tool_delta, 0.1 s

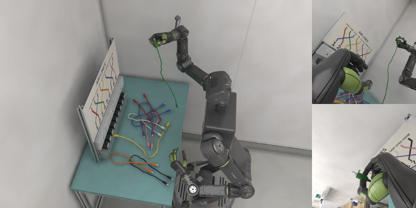R -25 1065 1329, -34 -13 -93, -94 12 33, 2, tips 18 34 107, 18 57 109, 6 46 62, -10 43 56, -23 42 51. L 115 1495 885, 11 -7 99, 86 51 -6, 29, tips 15 -25 125, 21 -69 125, 4 -69 125, -12 -69 122, -27 -71 109. Base. Camera 1746, -1 77 64, 100 2 0

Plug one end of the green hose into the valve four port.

R501500501500501500498t501514492i503485490m500500498r500501498l500500499 L500500500500500500501t500500500i500500501m500500500l500500500 B500500500
